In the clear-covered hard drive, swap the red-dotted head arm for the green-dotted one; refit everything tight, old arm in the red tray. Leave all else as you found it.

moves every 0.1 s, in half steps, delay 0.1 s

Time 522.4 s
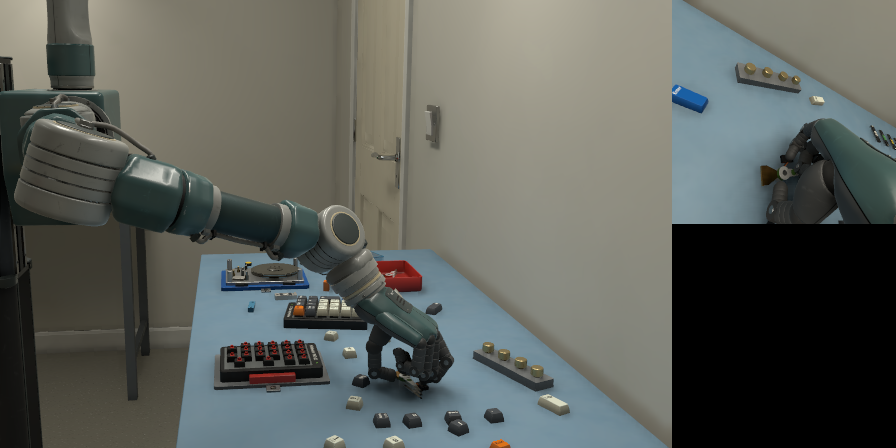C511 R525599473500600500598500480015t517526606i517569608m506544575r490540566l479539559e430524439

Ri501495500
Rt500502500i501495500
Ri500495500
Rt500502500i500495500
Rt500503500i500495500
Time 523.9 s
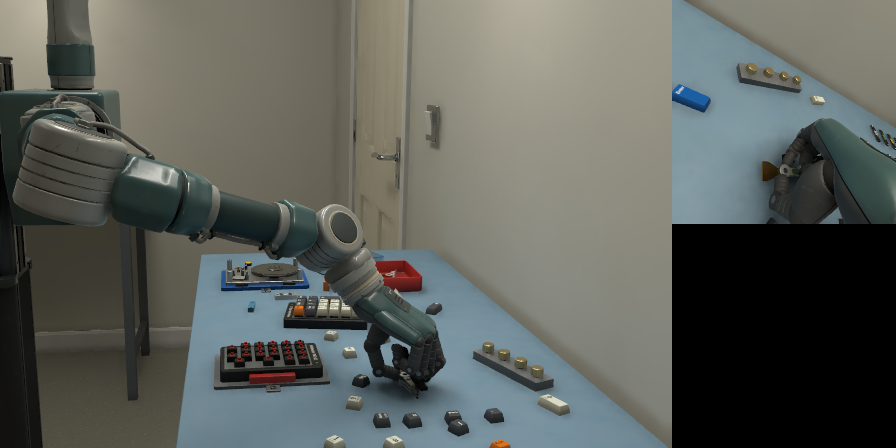C511 R524599474500600500598500480003t518533606i518558608m506544569r490540561l479539555e430524439

R498490502
R498488502
R498480502m500501498r499501499l500501499
R498462502
R497446505498506498500
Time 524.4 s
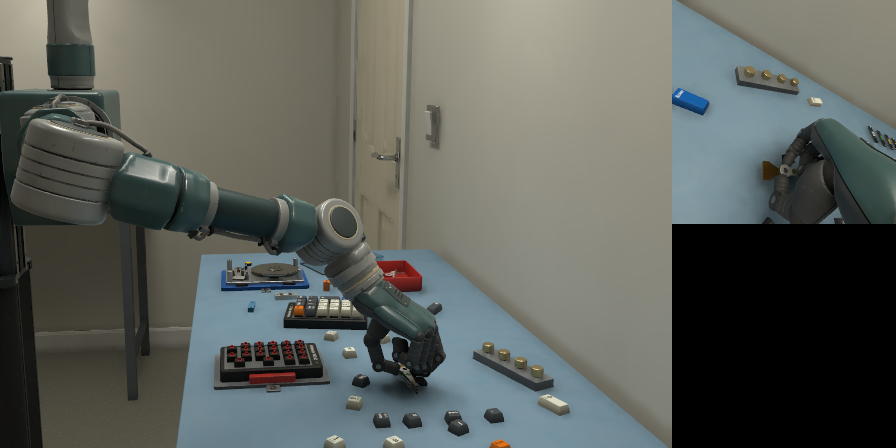C511 R524596473500600500598500480003t518533606i518558608m506544566r490541559l479540554e429524438

R494444511498516498500
R486454526500530500500
R471472549502548502500
R461488569500560502500i501496498r500501499
R455498578498566502500t499502499i501495498m500500499r500501498l500501499
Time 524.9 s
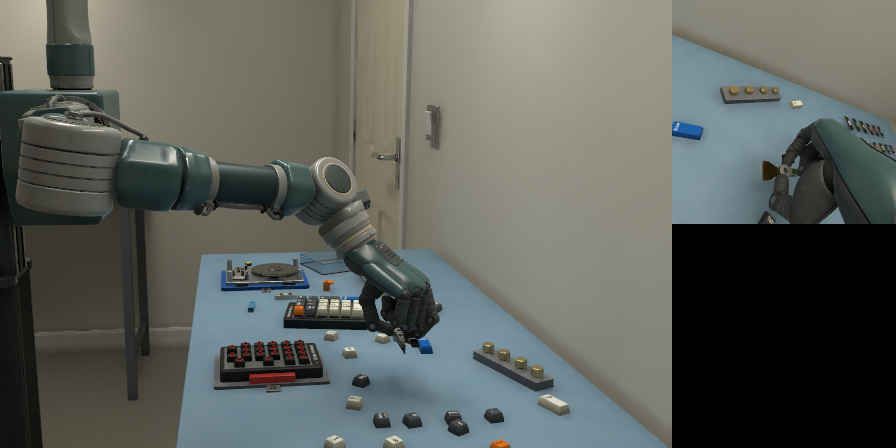C511 R521584479500600501591500458003t518533606i518558608m506545565r490542559l479541553e431522439

R452500582500568500500t499503498i501494497l500501498e582486546
R452500582500566500500t499504498m500500498r500501498
R452500580500566502500t500505498i501493496
R452502580500568502500i502492496e585496573
R452500582500568502500e581478581
